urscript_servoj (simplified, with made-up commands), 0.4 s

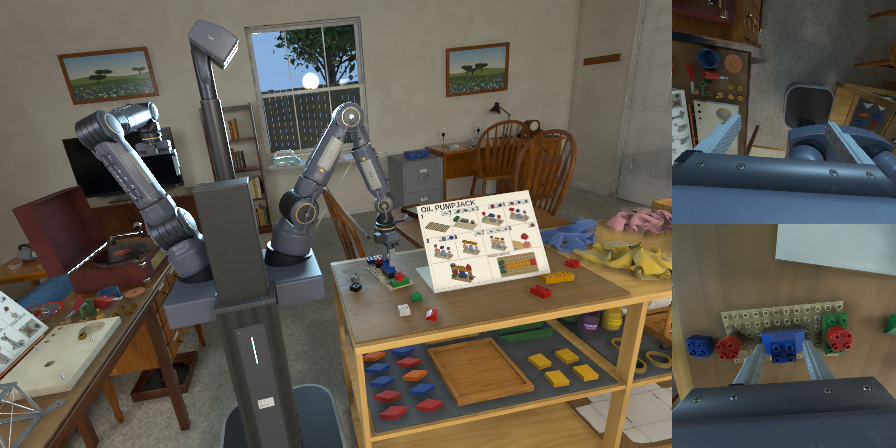R joints 73 18 -20 125 21 19 -28, 56 -502 77, 0 0 -100, -99 -14 0, 48. L joints -1 -2 9 88 -19 98 8, 352 271 463, 0 0 -100, 0 -100 0, 110. Torso joints 577. Base. Camera -1106 -119 661, 93 -16 -33, -21 -97 -11
right: servoj([1.2810, 0.3123, -0.3507, 2.1850, 0.3725, 0.3284, -0.4957])
right: rq_move(143)
left: servoj([-0.0220, -0.0426, 0.1609, 1.5388, -0.3396, 1.7039, 0.1472])
left: rq_move(0)
set_torso([0.577])
set_base([0.000, 0.000, 0.0000])

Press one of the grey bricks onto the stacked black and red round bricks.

right: servoj([1.1241, 0.3422, -0.4406, 1.9841, 0.2504, 0.5378, -0.3149])
set_base([0.000, 0.000, 0.0001])
